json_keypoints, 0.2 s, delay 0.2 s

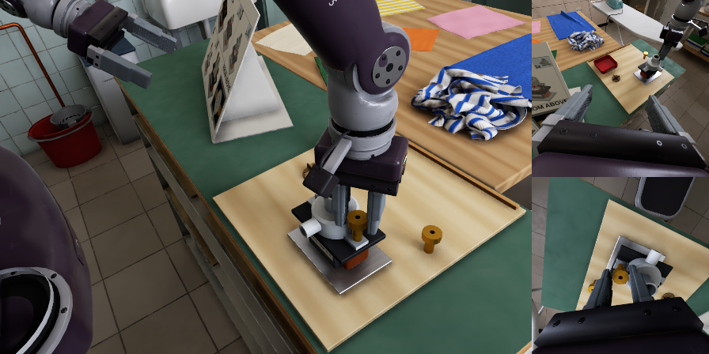R 444 -272 1005, -1 1 -100, -41 91 1, 32. L 389 102 1147, 54 -63 -56, -80 -60 -8, 94. Base. Camera 166 -499 1393, 42 64 -65, 76 -63 -14
{"right": {"points": [445.3, -273.1, 1125.3, 454.9, -296.1, 1005.1, 433.5, -248.8, 1005.6]}, "left": {"points": [324.5, 178.5, 1214.1, 343.5, 68.3, 1142.5, 434.2, 136.5, 1152.2]}, "base": [0.0, 0.0, 0.000]}

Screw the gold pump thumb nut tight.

{"right": {"points": [445.7, -272.8, 1125.3, 470.0, -278.0, 1005.1, 419.5, -265.9, 1005.6]}, "left": {"points": [324.7, 178.6, 1214.0, 343.7, 68.4, 1142.3, 434.4, 136.6, 1152.1]}, "base": [0.1, 0.0, 0.000]}
